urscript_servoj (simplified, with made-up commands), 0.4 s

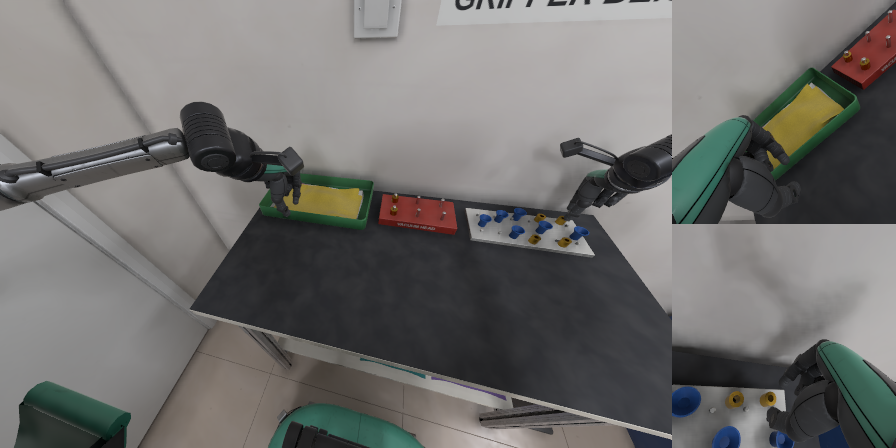R joints 103 54 -103 72 -117 56 -123, 676 -407 54, -1 -1 -100, 89 -46 -1, 15, tips 15 26 124, 15 68 126, 7 43 74, -10 40 66, -21 39 59. L joints 101 74 -87 128 63 -68 53, 493 217 129, 0 0 -100, -99 12 0, 12, tips 15 -27 124, 15 -66 126, 6 -43 74, -10 -40 66, -21 -39 60. Torso joints 182. Base. Head 14 35. Camera 173 22 446, 65 20 -73, 24 -97 -5
right: servoj([1.8022, 0.9442, -1.8049, 1.2622, -2.0344, 0.9730, -2.1397])
right: rq_move(214)
right: set_thumb([0.015, 0.026, 0.124])
right: set_index([0.015, 0.068, 0.126])
right: set_middle([0.007, 0.043, 0.074])
right: set_ring([-0.010, 0.040, 0.066])
right: set_little([-0.021, 0.039, 0.059])
left: servoj([1.7634, 1.2916, -1.5215, 2.2423, 1.0936, -1.1826, 0.9196])
left: rq_move(222)
left: set_thumb([0.015, -0.027, 0.124])
left: set_index([0.015, -0.066, 0.126])
left: set_middle([0.006, -0.043, 0.074])
left: set_ring([-0.010, -0.040, 0.066])
left: set_little([-0.021, -0.039, 0.060])
set_torso([0.182])
set_base([0.000, 0.000, 0.0000])
set_head([0.2481, 0.6192])

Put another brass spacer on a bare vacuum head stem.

right: servoj([1.7746, 0.9343, -1.8113, 1.2492, -2.0507, 0.9442, -2.1256])
right: rq_move(213)
right: set_thumb([0.015, 0.025, 0.124])
right: set_index([0.015, 0.069, 0.126])
right: set_middle([0.006, 0.044, 0.074])
right: set_ring([-0.010, 0.040, 0.065])
left: set_thumb([0.015, -0.028, 0.124])
left: set_index([0.015, -0.067, 0.125])
left: set_ring([-0.010, -0.040, 0.065])
set_base([0.000, 0.000, 0.0001])
